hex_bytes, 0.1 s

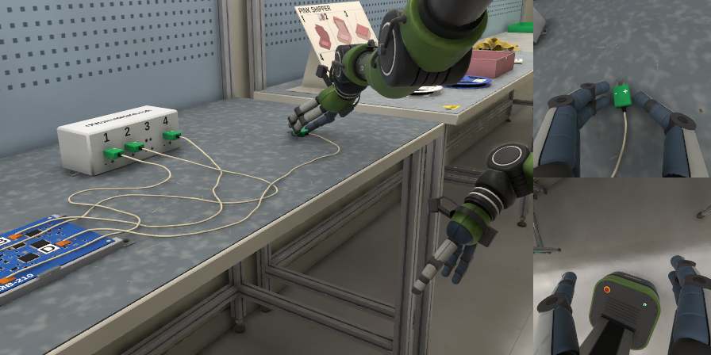R 291 508 855, -39 92 2, 64 26 72, 126, tips 0 -75 146, 12 74 147, -12 74 147. L 75 309 1207, -64 65 41, 67 22 71, 34, tips 0 26 145, 12 -25 147, -12 -25 147. Camera 1190, -1 33 94, 100 3 0

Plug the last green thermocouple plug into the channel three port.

800800800800800800000800800800800800800800800800800800800800800800C028007D17FF80083480080081A800
